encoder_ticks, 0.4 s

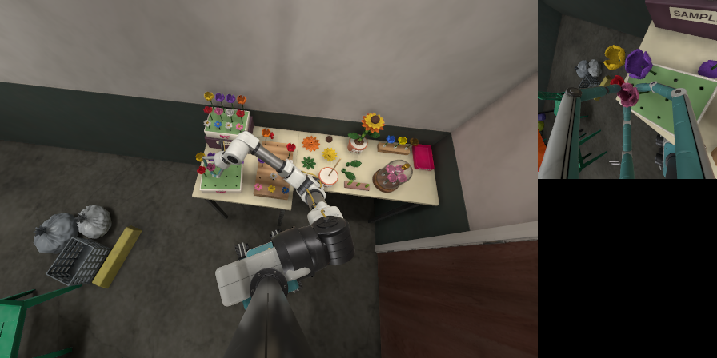R joints 34 17 -37 101 -137 81 -11, 554 102 179, 33 49 -80, -45 -66 -59, 32, tips 0 -21 199, 20 12 199, -19 11 199. Torso joints 478. Base. Camera 30 -25 1177, 34 -12 -93, -34 -94 0
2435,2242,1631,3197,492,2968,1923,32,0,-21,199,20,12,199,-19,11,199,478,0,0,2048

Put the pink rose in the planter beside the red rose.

2420,2245,1624,3181,486,2940,1910,17,0,-11,196,8,3,195,-8,2,195,478,0,0,2048
